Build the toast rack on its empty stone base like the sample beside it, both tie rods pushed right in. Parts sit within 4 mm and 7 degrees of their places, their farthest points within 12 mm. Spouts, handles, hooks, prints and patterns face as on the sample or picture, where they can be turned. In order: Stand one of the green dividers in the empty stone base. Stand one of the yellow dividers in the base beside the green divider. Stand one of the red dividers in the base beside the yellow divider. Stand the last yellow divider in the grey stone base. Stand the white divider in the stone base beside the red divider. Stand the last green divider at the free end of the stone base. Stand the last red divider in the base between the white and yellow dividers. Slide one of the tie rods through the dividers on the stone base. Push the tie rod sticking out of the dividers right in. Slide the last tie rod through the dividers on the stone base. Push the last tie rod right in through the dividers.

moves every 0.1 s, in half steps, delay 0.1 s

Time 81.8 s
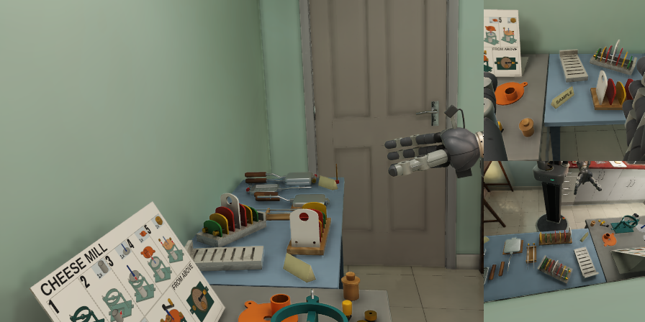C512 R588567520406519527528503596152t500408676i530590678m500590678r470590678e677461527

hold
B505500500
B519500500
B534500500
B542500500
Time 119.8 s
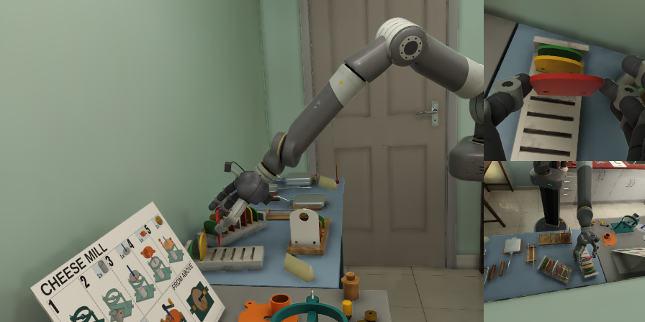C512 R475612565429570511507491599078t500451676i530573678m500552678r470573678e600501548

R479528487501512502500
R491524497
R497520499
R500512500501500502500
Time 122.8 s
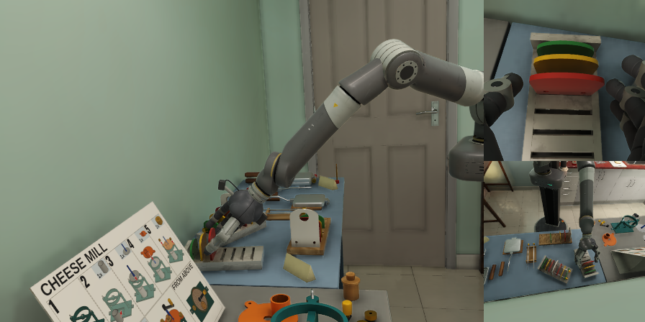C512 R472622564429569510512498599097t500440676i530573678m500561678r470573678e597511546

Rt500502500
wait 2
R509486503500494500500e506486498
R520470508500488500500e513464505
R538456518500478500500e520442518
R553454525500470500500e524430532
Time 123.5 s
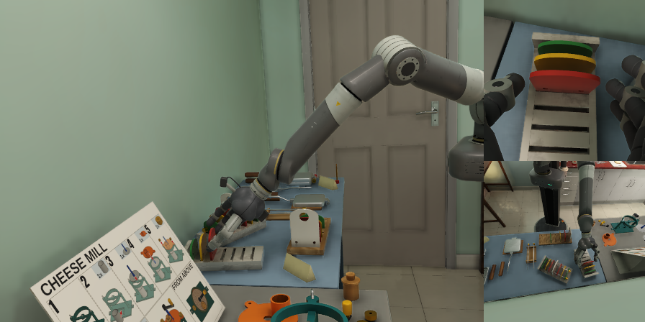C512 R475618564428569506506498600097t500441676i530573678m500561678r470573678e599504547

R562456528500464500500e524428546
R565458529501462497500e524430556
R568460529501462497500e524436564
R568462529499462498500e523444566
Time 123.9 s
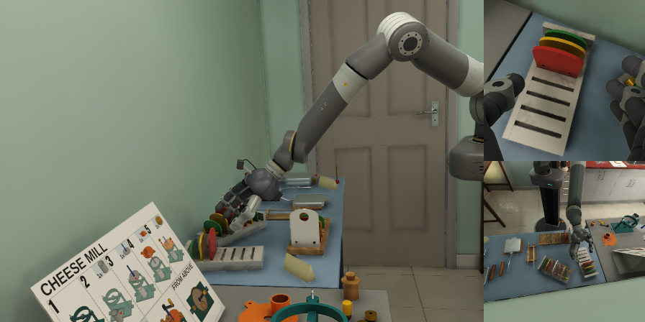C512 R489608570429569487480497598097t500441676i530573678m500561678r470573678e605489557

R567466527499462498500
R565468529499460498500
R565472529499460498500
R565474529499462498500
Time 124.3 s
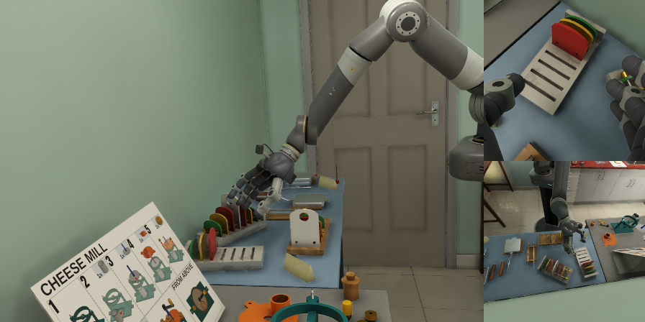C512 R503601576436569468453497588097t500441676i530573678m500561678r470573678e609480570

R565478529499462498500
R565480529501460497500
R563486530501460497500
R562490528499460498500
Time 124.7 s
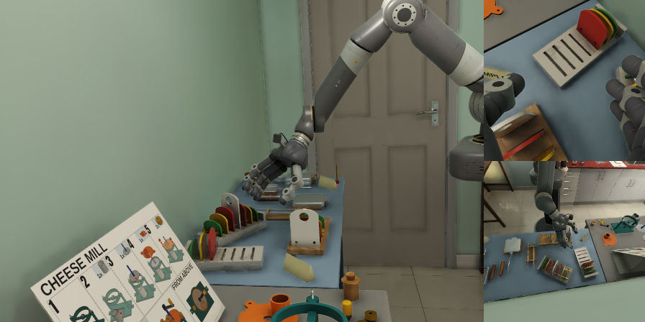C512 R518596582448570452430497571097t500441676i530573678m500561678r470573678e612476581

R562498528499460498500
R562506528499462498500
R562520528499462498500
R559536527501462497500e477528537
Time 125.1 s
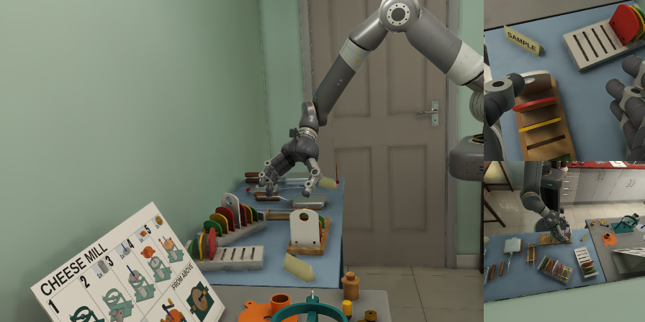C512 R530596587462570440414497552097t500441676i530573678m500561678r470573678e612476588

R549556522501468497500e467540534
R537572516499476498500e464548532
R521568510500486500500
R509554503500494500500
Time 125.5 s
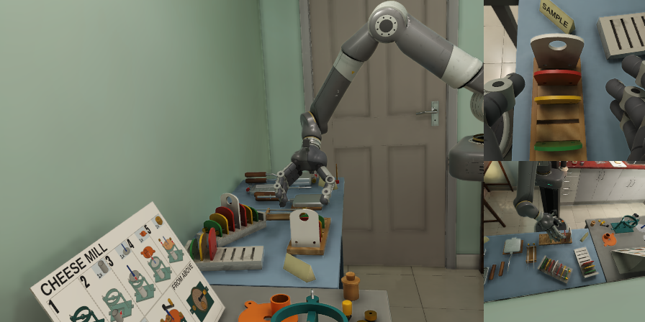C512 R542609592478571433404498529097t500441676i530573678m500561678r470573678e605486597

R503536501
R500524500
R500510500
hold
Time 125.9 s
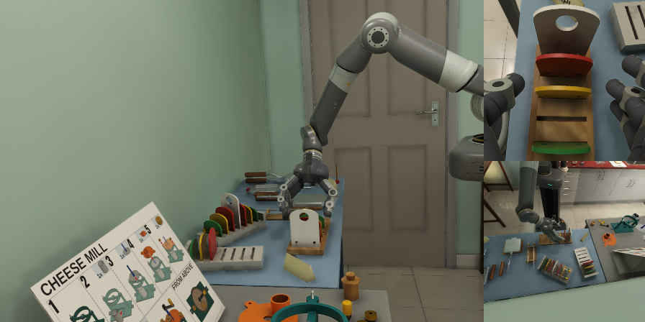C512 R543617592479571432404498528097t500441676i530573678m500561678r470573678e602490598

hold
R500500500
R500502500
R500512500
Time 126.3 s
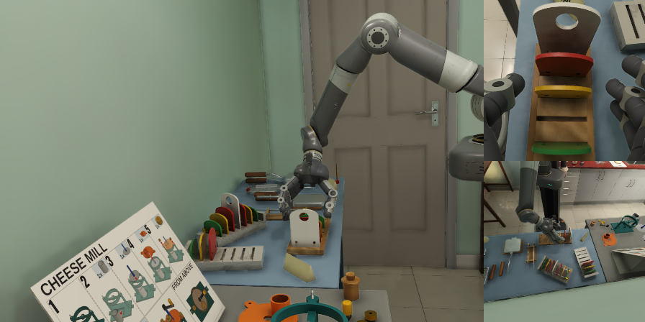C512 R543617592479571432404498528097t500441676i530573678m500561678r470573678e602490598

R500524500
R498534501
R498538501
R500530500
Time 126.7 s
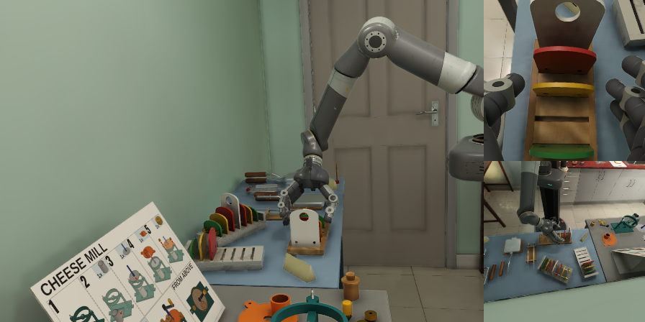C512 R543622592479571432404498528097t500441676i530573678m500561678r470573678e599494600

R500518500
hold
hold
hold
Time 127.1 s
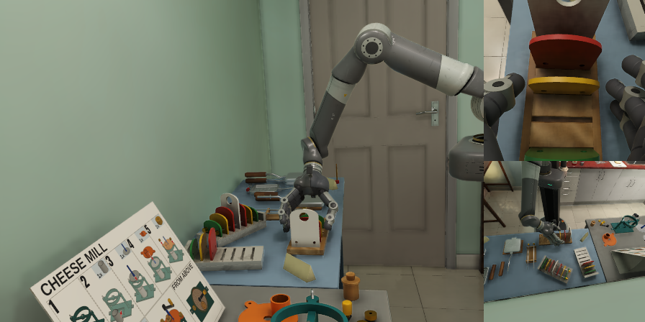C512 R543626592479571432404498528097t500441676i530573678m500561678r470573678e598496600

Rt500507500m500493500
hold
Rm500493500
Rt500505499m500493500
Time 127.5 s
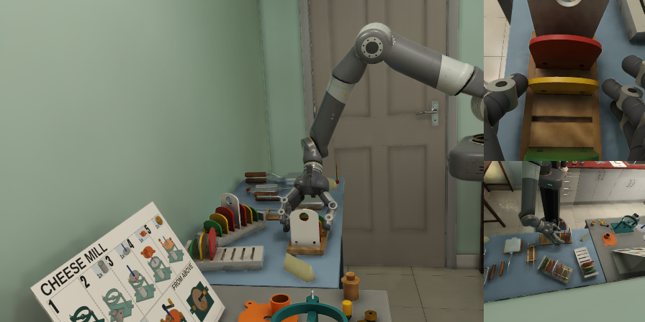C512 R543626592479571432404498528085t500446676i530573678m500555678r470573678e598496600

Rm500493500
Rm500493500
Rt500503499m500493499
Rt500505499
Rt500507500m500494500
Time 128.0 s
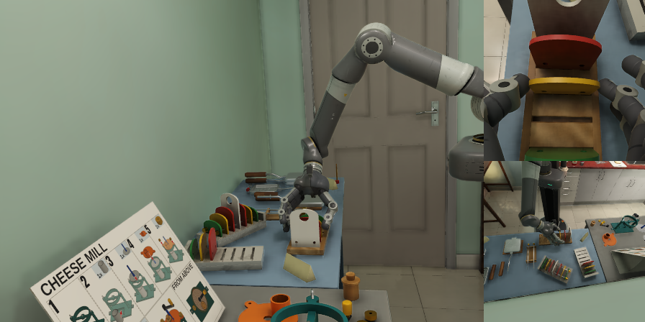C512 R543626592479571432404498528078t500448675i530573678m500550678r470573678e599496600

Rt500508500
hold
Rt500507500
R500498500
R500486500
R498466501e509480489
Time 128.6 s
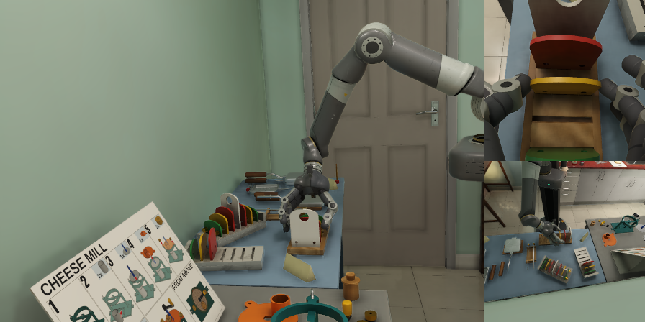C512 R543625592479571432404498528078t500450675i530573678m500551678r470573678e599495600

R497442499
R495424496500504500500
R490410492500510500500
R482404488500516500500
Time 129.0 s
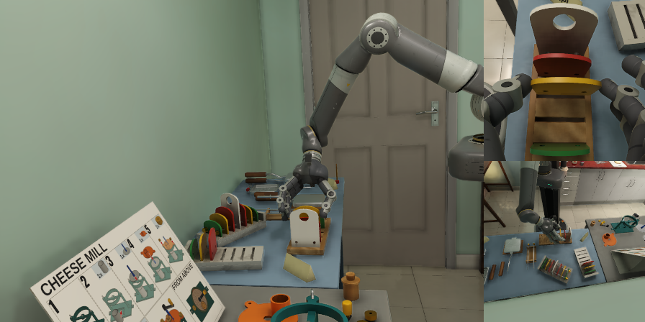C512 R542612591477571433405498530077t500451675i530573678m500552678r470573678e606484596

R471414481501524502500e545442455
R463430474501532502500
R459450472501534502500
R458466473501536502500
